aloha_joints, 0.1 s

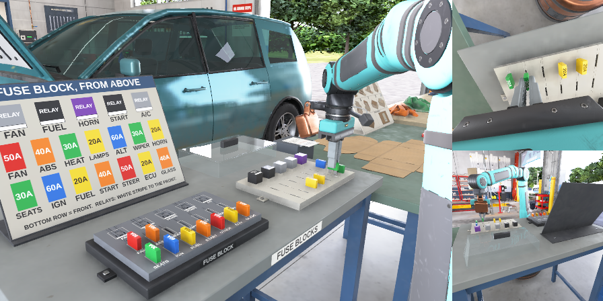R joints 61 2 102 0 76 -50, 358 -539 55, 0 0 -100, 19 98 0, 8. Camera 123 389 354, 51 -81 -28, -85 -53 1
[1.067, 0.041, 1.778, 0.000, 1.319, -0.880, 0.07]

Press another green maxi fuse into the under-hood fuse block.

[1.030, -0.003, 1.755, 0.000, 1.387, -0.843, 0.00]
